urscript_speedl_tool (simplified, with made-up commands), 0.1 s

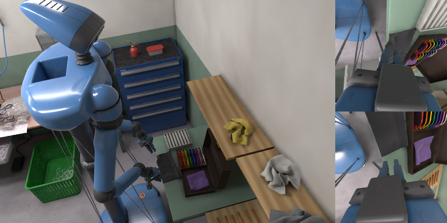R -173 1384 933, 48 84 24, 84 -52 13, 18. L -237 1383 1170, 42 87 -25, 91 -40 13, 16. Base. Camera 1463, -6 66 75, 100 9 0

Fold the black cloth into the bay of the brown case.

right: speedl(in_tool([0.000, 0.000, 0.000, 0.00, 0.00, 0.00]), a=5)
right: rq_move(206)
left: speedl(in_tool([0.000, 0.000, 0.000, 0.00, 0.00, 0.00]), a=5)
left: rq_move(211)
set_base([0.000, 0.000, 0.00])
